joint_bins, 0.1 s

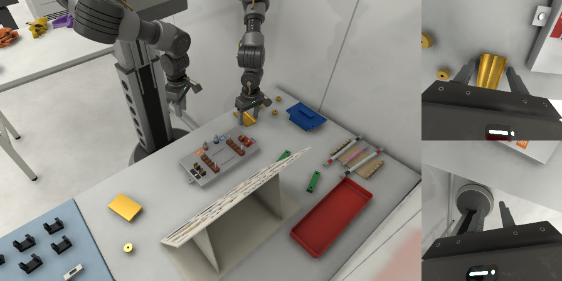R joints 97 16 -123 112 -59 -5 -24, 441 -139 123, 0 0 -100, 46 -89 0, 32. L joints 80 2 -122 60 -57 7 -39, 580 98 20, 0 0 -100, -21 -98 0, 69. Torso joints 880. Base. Camera 1104 -583 797, -51 45 -73, 68 73 -2

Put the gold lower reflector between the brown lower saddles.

128 128 128 128 128 128 128 75 128 128 128 127 128 129 128 73 128 128 128 128
